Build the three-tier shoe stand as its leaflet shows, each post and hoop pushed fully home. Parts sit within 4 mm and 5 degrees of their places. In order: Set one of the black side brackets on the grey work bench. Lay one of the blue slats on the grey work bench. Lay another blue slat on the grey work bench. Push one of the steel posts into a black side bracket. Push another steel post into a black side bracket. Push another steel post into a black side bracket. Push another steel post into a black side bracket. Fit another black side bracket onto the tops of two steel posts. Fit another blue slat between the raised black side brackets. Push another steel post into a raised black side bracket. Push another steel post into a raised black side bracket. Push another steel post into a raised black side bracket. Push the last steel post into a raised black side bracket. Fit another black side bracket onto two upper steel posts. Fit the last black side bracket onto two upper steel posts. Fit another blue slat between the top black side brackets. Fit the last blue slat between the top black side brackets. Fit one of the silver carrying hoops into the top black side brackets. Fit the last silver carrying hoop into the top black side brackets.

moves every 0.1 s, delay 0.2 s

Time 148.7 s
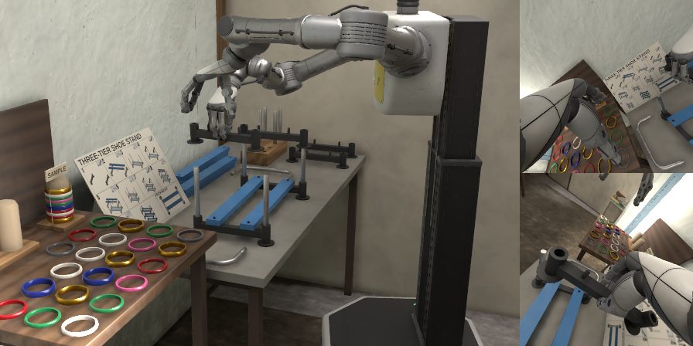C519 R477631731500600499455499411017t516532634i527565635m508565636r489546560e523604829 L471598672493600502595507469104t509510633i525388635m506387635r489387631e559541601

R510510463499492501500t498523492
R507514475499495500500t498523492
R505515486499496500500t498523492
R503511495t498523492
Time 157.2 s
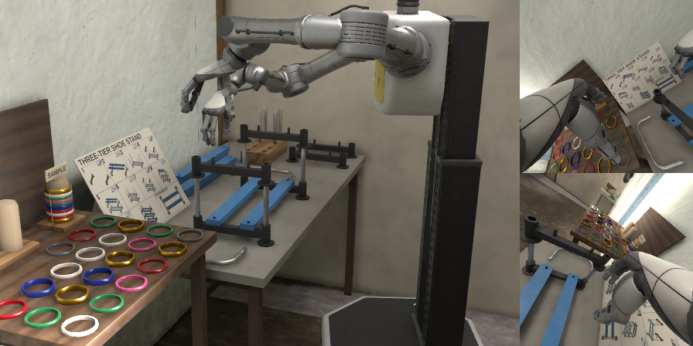C519 R469640760497600498437497422061t512513634i526589635m507589636r489544571e535609848 L471598672493600502595507469104t509510633i525388635m506387635r489387631e559541601

R488511552500515500500
R488511552500516500500
R489512552500516499500
R490512552500516500500
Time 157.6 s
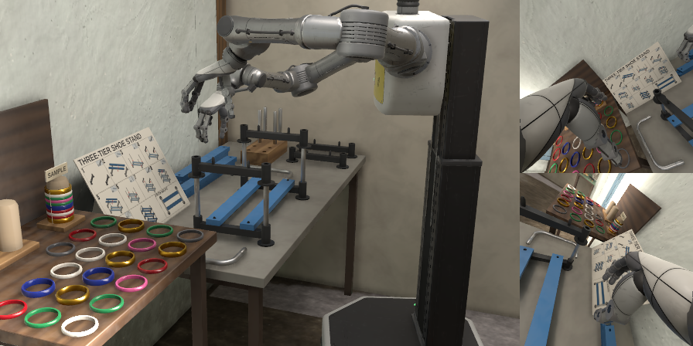C519 R463644779498600499423497436061t512513634i526589635m507589636r489544571e544611859 L471598672493600502595507469104t509510633i525388635m506387635r489387631e559541601

R490512552501516500500
R491513552501516500500
R491514552500516500500
R491515552500516500500
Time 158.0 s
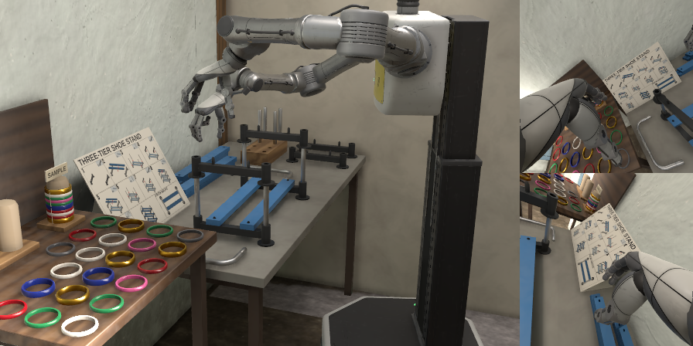C519 R459649801498600499410498457061t512513634i526589635m507589636r489544571e552612866 L471598672493600502595507469104t509510633i525388635m506387635r489387631e559541601

R491515552501516500500e512501509
R492515551501516500500e510501507
R493515551501516500500e510503505
R493516551500516500500e508504503
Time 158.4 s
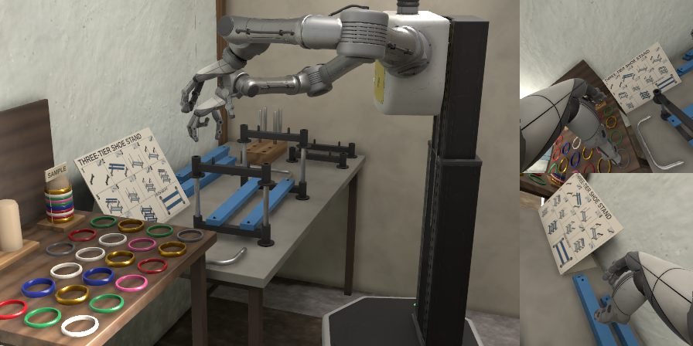C519 R454656824499600500402499479061t512513634i526589635m507589636r489544571e558613870 L471598673493600502595507469104t509510633i525388635m506387635r489387631e559541601

R493518551500515500500e506504501
R494518550501514500500e504504499
R494519550501514501500e502504498
R494518550501514501500
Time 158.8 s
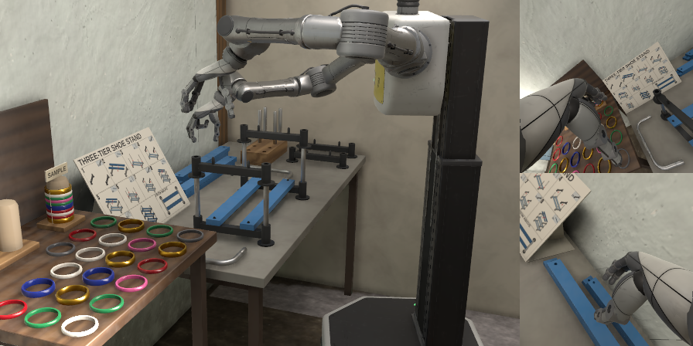C519 R451664846500600499400500501061t512513634i526589635m507589636r489544571e562614872 L471598673493600502595507469104t509510633i525388635m506387635r489387631e559541601

R494518550501513500500
R494519549501512500500
R494519548501511501500
R494519545501509501500
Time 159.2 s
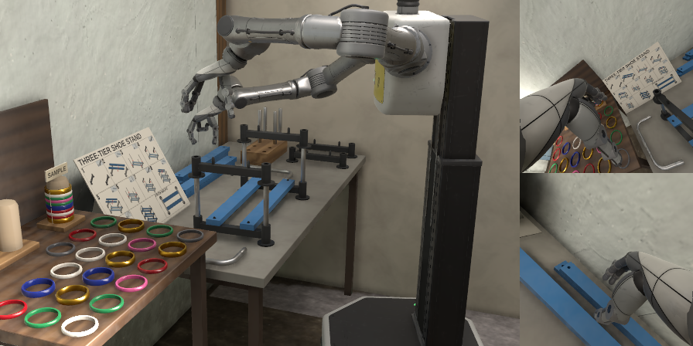C519 R448672867500600500402500521061t512513634i526589635m507589636r489544571e561615871 L471598673493600502595507469104t509510633i525388635m506387635r489387631e559541601

R495518539501507500500
R496517532500506500500
R497514523501505501500
R498511514501503501500
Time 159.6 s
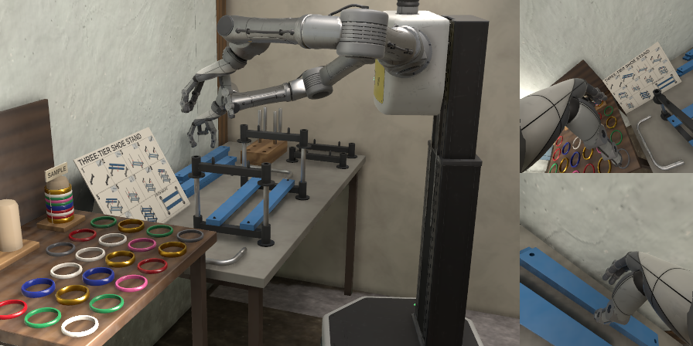C519 R445681885501600499405501532061t512513634i526589635m507589636r489544571e556615867 L471598673493600502595507469104t509510633i525388635m506387635r489387631e559541601

R499506506
R500502502
hold
hold
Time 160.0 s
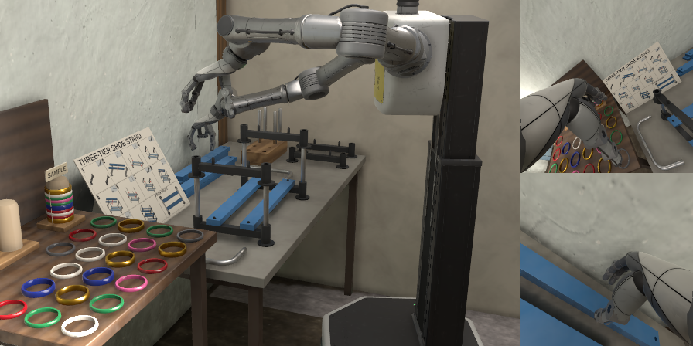C519 R445684889500600500406500534061t512513634i526589635m507589636r489544571e554615865 L471598673493600502595507469104t509510633i525388635m506387635r489387631e559541601

hold
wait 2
R501499498
hold
hold
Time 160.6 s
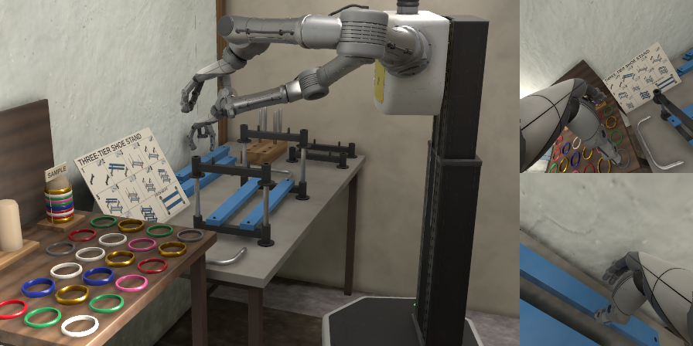C519 R445684889500600500406500534061t512513634i526589635m507589636r489544571e554615865 L471598673493600502595507469104t509510633i525388635m506387635r489387631e559541601

hold
R502509500
R502519499
R502524498
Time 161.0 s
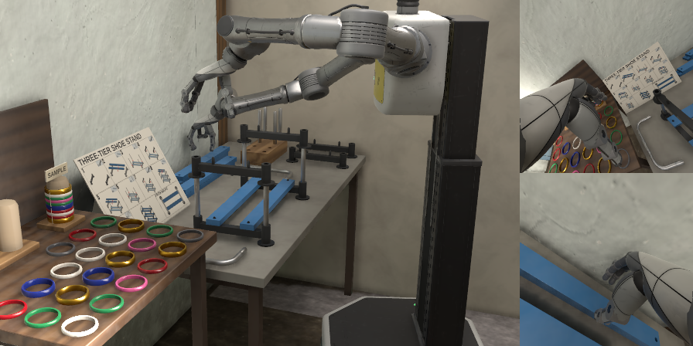C519 R445686889500600500406500534061t512513634i526589635m507589636r489544571e553616864 L471598673493600502595507469104t509510633i525388635m506387635r489387631e559541601

R501523499
R501519499
R501514499
R502507499500501500500
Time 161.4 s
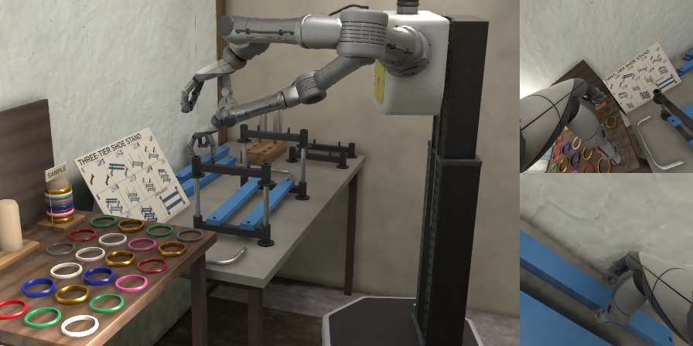C519 R445696889500600500406500534061t512513634i526589635m507589636r489544571e550618858 L471598673493600502595507469104t509510633i525388635m506387635r489387631e559541601

hold
hold
Rt501504500i500498500m500498500
Rt501507500i500495500m500495500
Ri500495500m500495500
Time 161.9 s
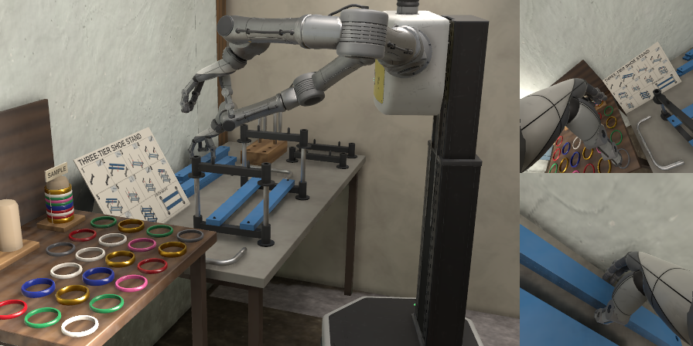C519 R445698888500600500406500535061t512513634i526589635m507589636r489544571e549619857 L471598673493600502595507469104t509510633i525388635m506387635r489387631e559541601

Rt501504500i500495500m500495500
Rt501504500i500495500m500494500
Ri500495500m500494500
Rt501504500i500495500m500494500
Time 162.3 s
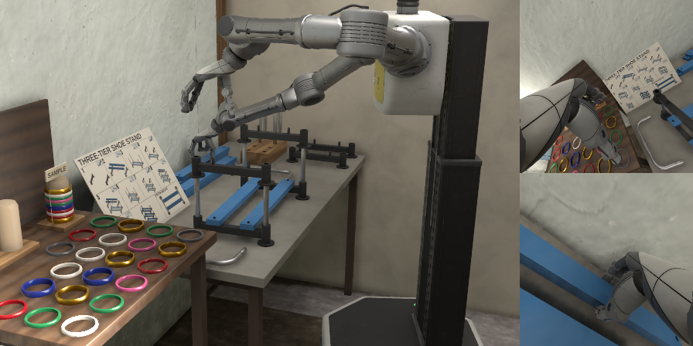C519 R445698888500600500406500535046t514520634i526582635m507582636r489544571e549619857 L471598673493600502595507469104t509510633i525388635m506387635r489387631e559541601

Rt500499500i500495500m500499500
Rt500504499i500498500m500497499
Rt501515497i499495499m500493497r500500498
Rt502525494i499491498m500489496r500500497
Rt502527493i499489497m500488496r500500497
